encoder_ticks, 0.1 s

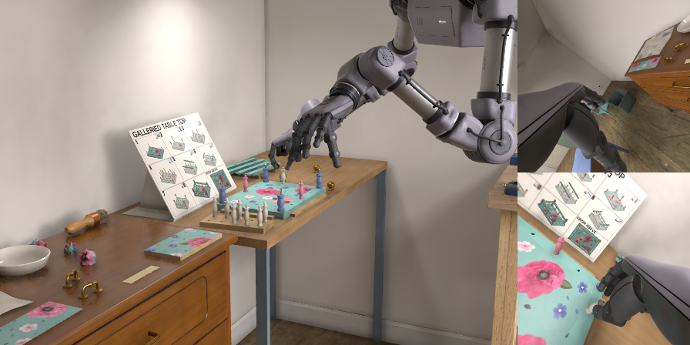R joints -27 45 77 7 -24 60, 300 -647 88, 2 -4 -100, 81 -59 4, 24, tips 15 27 124, 22 66 125, 5 66 125, -11 40 65, -27 38 59. L joints 0 8 130 155 87 -164, 465 287 315, 12 33 -93, -88 -40 -26, 96, tips 15 12 123, 26 -105 124, 5 -106 125, -16 -106 122, -40 -102 103. Torso joints 667. Base. Camera 866 1571 604, -21 -95 -23, -98 22 -1
1742,2562,2920,2132,1777,2733,24,15,27,124,22,66,125,5,66,125,-11,40,65,-27,38,59,2049,2139,3527,3811,3036,181,96,15,12,123,26,-105,124,5,-106,125,-16,-106,122,-40,-102,103,667,0,0,2048

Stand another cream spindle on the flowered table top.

1763,2555,2982,2201,1738,2601,24,15,27,124,23,65,125,5,67,125,-12,40,65,-27,38,59,2049,2139,3527,3811,3036,181,96,15,12,123,26,-105,124,5,-106,125,-16,-106,122,-40,-102,103,667,0,0,2048
